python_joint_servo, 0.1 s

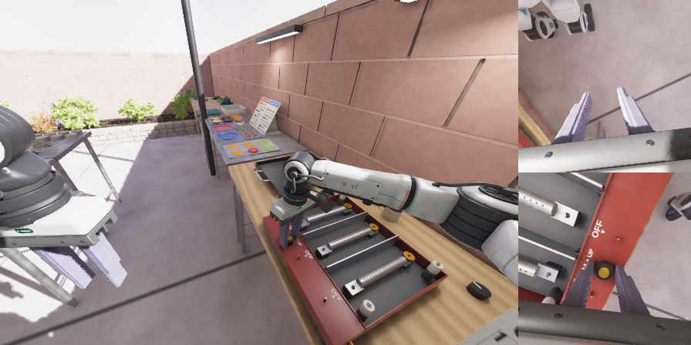R joints 84 25 -87 85 -96 90 -155, 507 -107 922, 0 0 -100, -57 82 0, 37. L joints 114 68 -93 128 -71 99 -118, 330 270 1065, 0 0 -100, 0 100 0, 47. Torso joints 390. Base. Camera 160 -3 1382, 85 -3 -52, -3 -100 0
right.servo_j([1.459, 0.443, -1.517, 1.481, -1.670, 1.567, -2.709])
right.gripper.move(0.037)
left.servo_j([1.995, 1.183, -1.629, 2.242, -1.239, 1.731, -2.061])
left.gripper.move(0.047)
torso.move(0.390)
base.move(0.000, 0.000, 0.000)

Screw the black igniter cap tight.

right.servo_j([1.463, 0.442, -1.522, 1.481, -1.666, 1.564, -2.901])
right.gripper.move(0.022)
